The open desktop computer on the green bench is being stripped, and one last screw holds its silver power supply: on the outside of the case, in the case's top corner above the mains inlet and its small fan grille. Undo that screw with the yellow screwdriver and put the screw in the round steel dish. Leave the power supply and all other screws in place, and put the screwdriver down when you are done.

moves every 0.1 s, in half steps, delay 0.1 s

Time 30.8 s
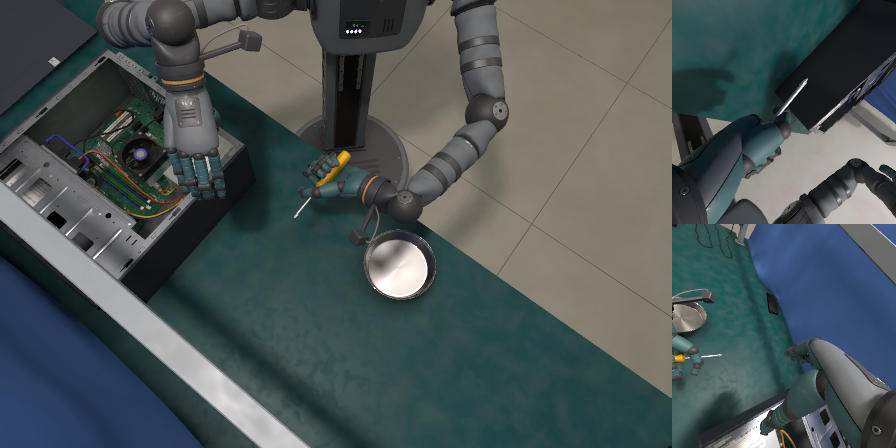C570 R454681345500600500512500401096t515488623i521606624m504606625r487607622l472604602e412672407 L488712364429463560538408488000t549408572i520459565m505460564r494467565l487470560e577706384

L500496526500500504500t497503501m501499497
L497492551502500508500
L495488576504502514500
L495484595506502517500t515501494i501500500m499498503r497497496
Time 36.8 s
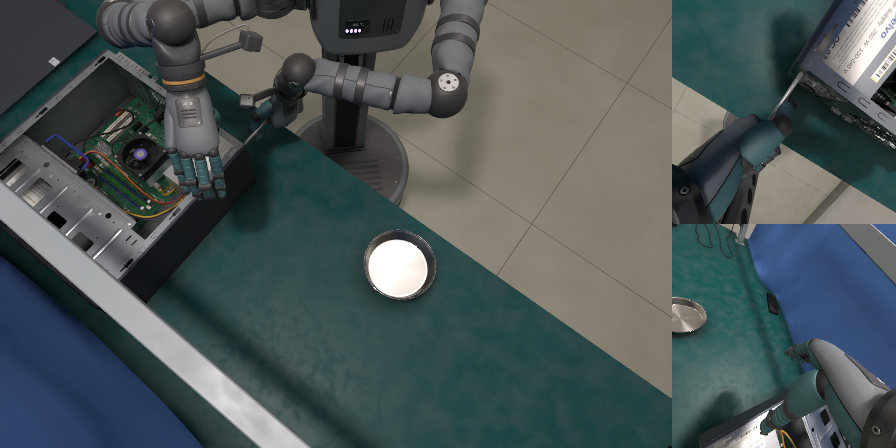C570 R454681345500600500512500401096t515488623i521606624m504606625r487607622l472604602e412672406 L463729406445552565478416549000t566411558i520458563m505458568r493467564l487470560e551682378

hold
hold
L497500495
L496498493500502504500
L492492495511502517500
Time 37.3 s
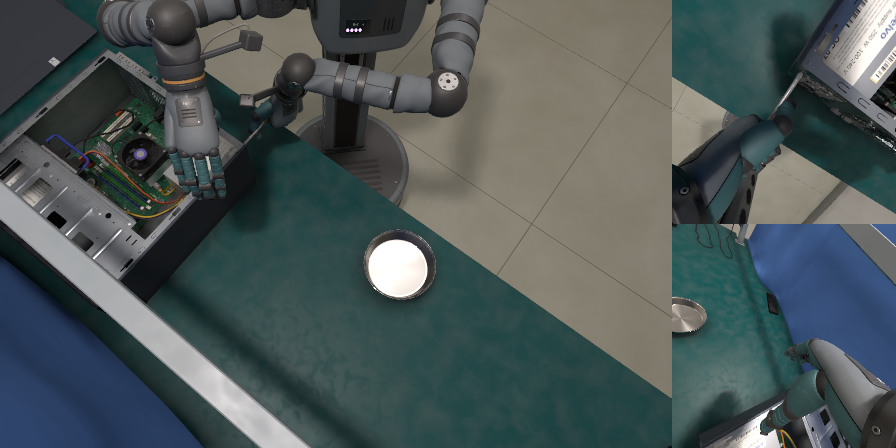C570 R454681345500600500512500401096t515488623i521606624m504606625r487607622l472604602e412672406 L463729406444552565478415549000t566411558i520458563m505458568r493467564l487470560e550682378

L491484496522502529500
L492480495527502535500
L494480494529504536500
L496480493529504536500
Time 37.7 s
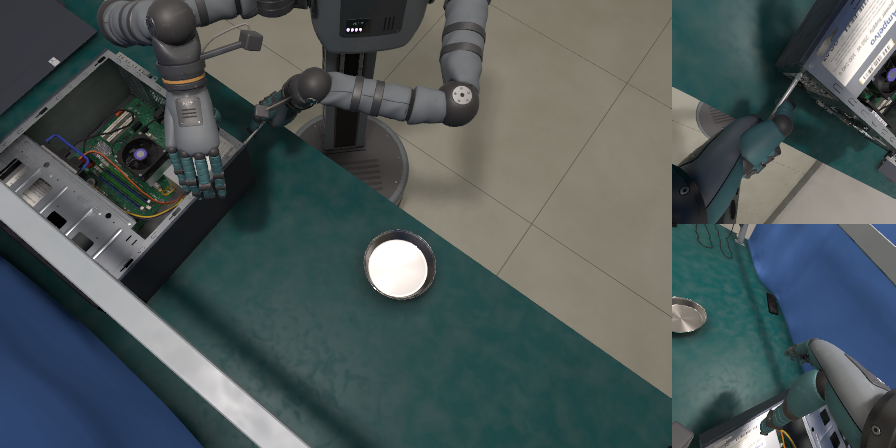C570 R454681345500600500512500401096t515488623i521606624m504606625r487607622l472604602e412672406 L462725407435529571497406535000t565411558i520458563m505458568r493466566l487470561e558690378

L496480493530504538500e533560515
L498480492530504538500e529554517
L499480491530504538500e523562526
L501480490530504538500
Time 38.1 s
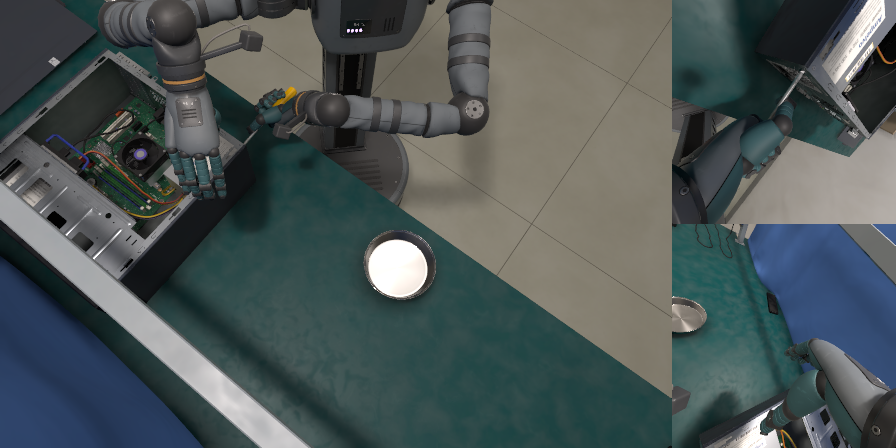C570 R454681345500600500512500401096t515488623i521606624m504606625r487607622l472604602e412672406 L461720407432495573523404515000t565411558i520458563m505458568r493466565l487470561e566702381

L503480489529504539500
L504482488529504539500
L503482486529504539500t494497498m501503494r497498495
L508482486531504542500m502503493
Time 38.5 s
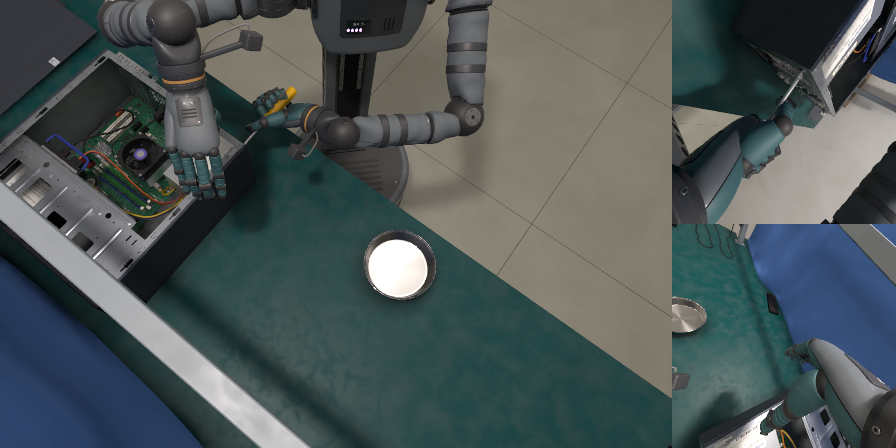C570 R454681345500600500512500401096t515488623i521606624m504606625r487607622l472604602e412672406 L463714406438461568549413494000t566411558i520458563m505458568r493467565l487470561e569717390

L509482485533504546500m502502493
L510482486534504547500m502500493e466548552
L512482485535502549500t495496496i500501501m500498495e466530537
L515484486533504550500t494495494m498496497e464516525
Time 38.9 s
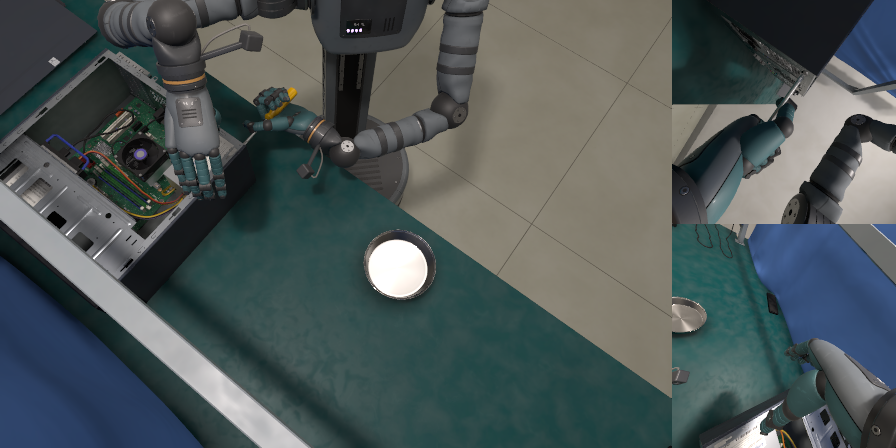C570 R454681345500600500512500401096t515488623i521606624m504606625r487607622l472604602e412672406 L466709403457427553574438475000t565412560i520458563m507462562r493467565l487470560e566730402

L517488485531504547500e461510517
L510492489519502531500t495497497i500499500m499498503e471504506
Lt493496496m499496504e484498501
Lt493495495m498495504
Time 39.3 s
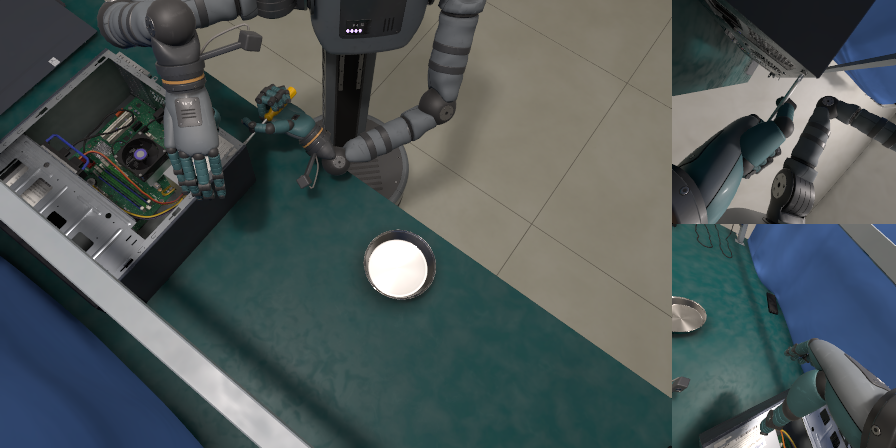C570 R454681345500600500512500401096t515488623i521606624m504606625r487607622l472604602e412672406 L470706401478410538587464465000t565412559i520458564m506461563r493467565l486470561e561734407

Lt493495494m498494504
Lt493494493m499494501
L504498502498502501500m500496498
L508500509495504496500e513492487
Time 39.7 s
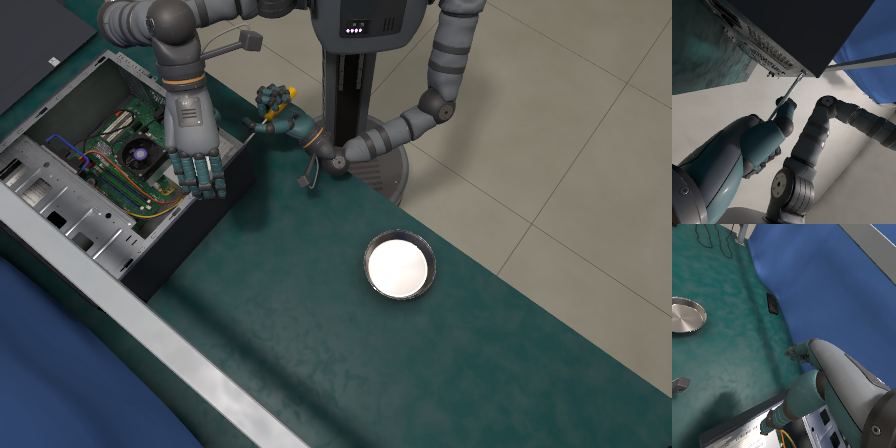C570 R454681345500600500512500401096t515488623i521606624m504606625r487607622l472604602e412672406 L470706401478410538587464465000t565411558i520458564m504456569r493467565l487470561e561733407

L497508518477504470500e539470457
L484514524455502443500e554438424
L481520523445502433500e548406407
L484526519444500431500e527376403
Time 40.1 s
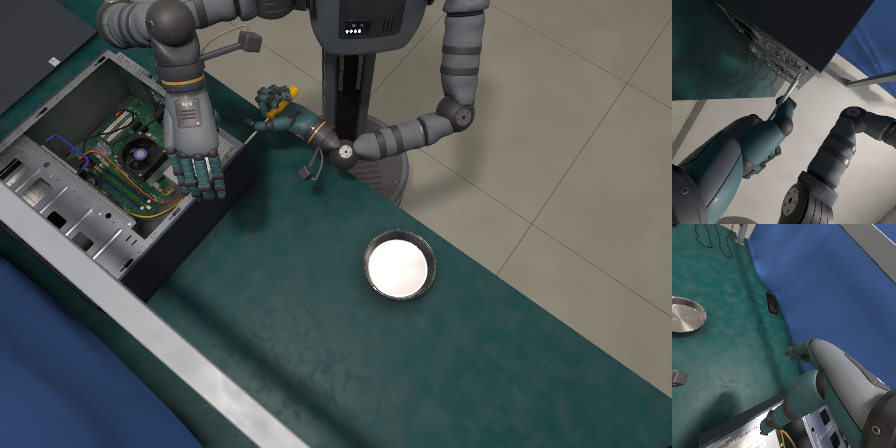C570 R454681345500600500512500401096t515488623i521606624m504606625r487607622l472604602e412672406 L467710405455431557571434475000t566411558i520458564m505456568r493467565l487470560e569727398

L486530516446500432500e502364416
L491532512447500434500e477368436
L495532508446500432500e458368455
L499534503445500430500e437374473
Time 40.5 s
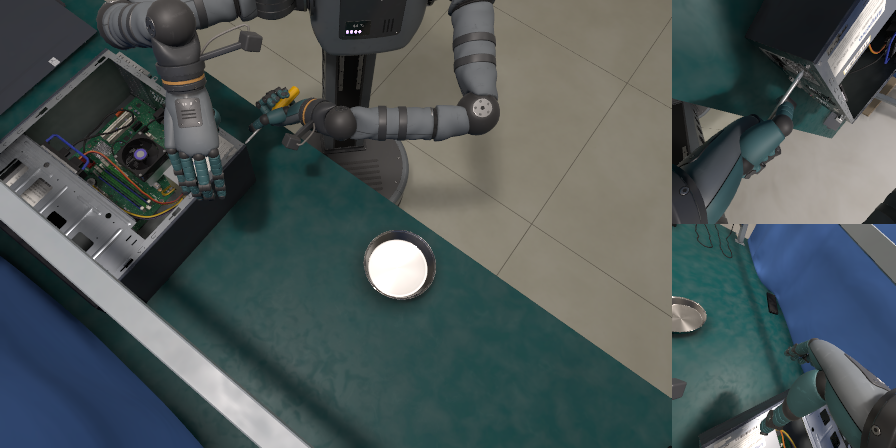C570 R454681345500600500512500401096t515488623i521606624m504606625r487607622l472604602e412672406 L463719409434489574527404510000t566411558i520458564m505456568r493467565l487470560e570699380

Re500500500 L503534498445498430500e416378493
L507534496447498434500
L506520494465498458500
L503506498488498484500
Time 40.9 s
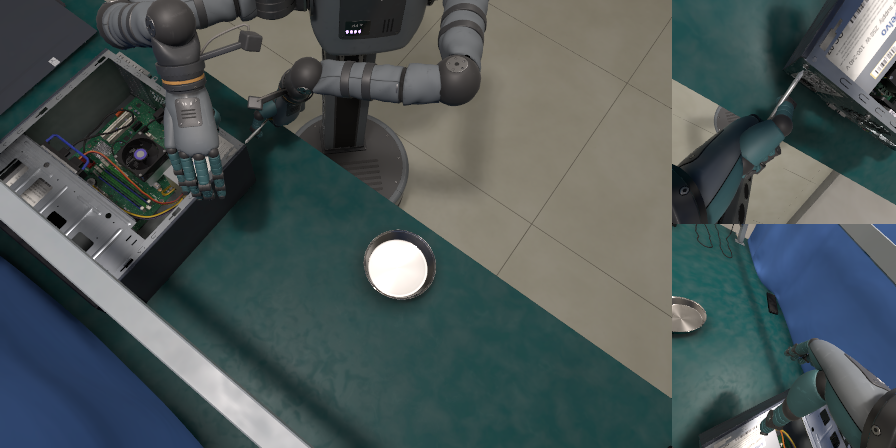C570 R454681345500600500512500401096t515488623i521606624m504606625r487607622l472604602e412672406 L464729408444549566481414547000t566411558i520458564m505456568r493467565l487470560e553672378

L501500497498500497500
L498498497
L496498498
L494496494503500505500
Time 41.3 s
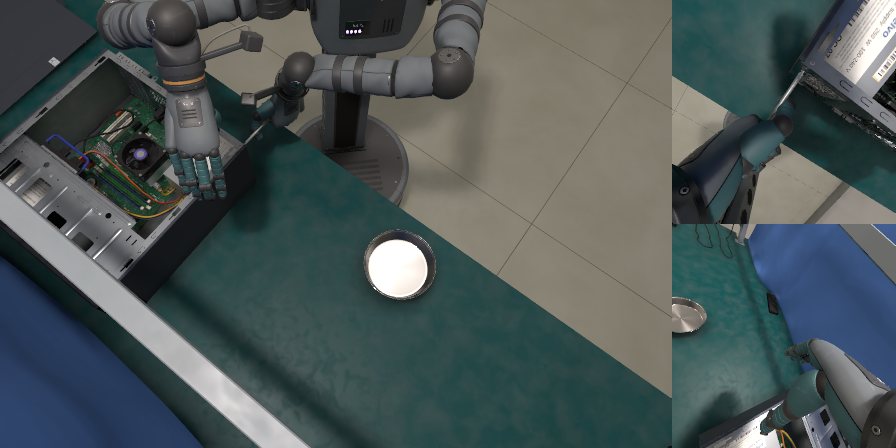C570 R454681345500600500512500401096t515488623i521606624m504606625r487607622l472604602e412672406 L464730406445553565477416549000t566411558i520458564m505456568r493467565l487470560e550668379

L491484496522500529500
L488470500544502555500
L492462498554504568500
L497460495556502571500
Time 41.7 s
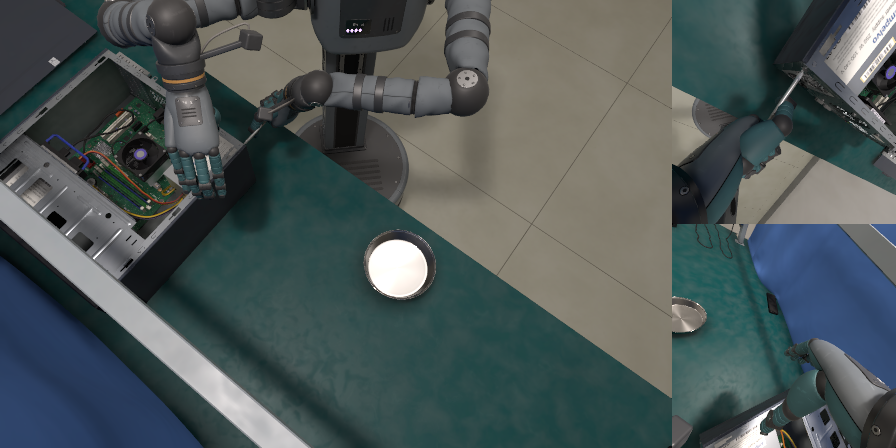C570 R454681345500600500512500401096t515488623i521606624m504606625r487607622l472604602e412672406 L462724408434521572502404530000t566411558i520458564m505456568r493467565l487470560e559679377

L503462489556502571500
L508464486556504571500
L513468483556502571500
R502498503 L519470481555500574500
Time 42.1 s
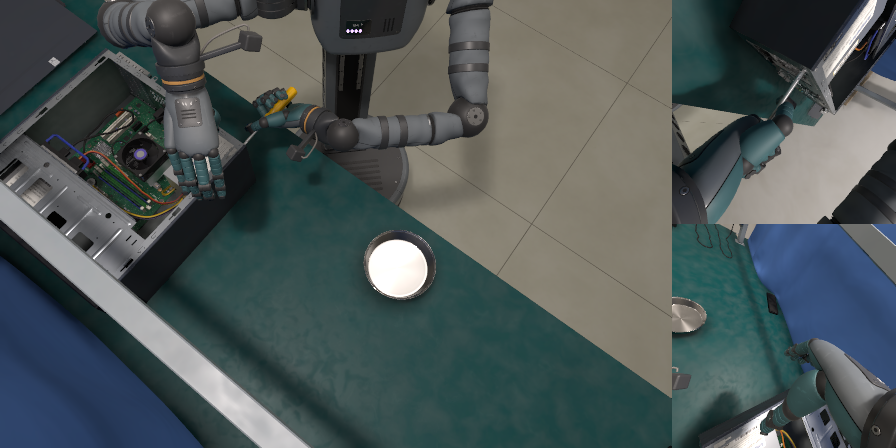C570 R454681345500600500512500401096t515488623i521606624m504606625r487607622l472604602e412672406 L463713406441456568552415490000t566411558i520458564m505456568r493467565l487470560e570713387

L524476478555502574500e451584589
L526480477555502570500e445548562
L517490482536500546500e460520530
hold
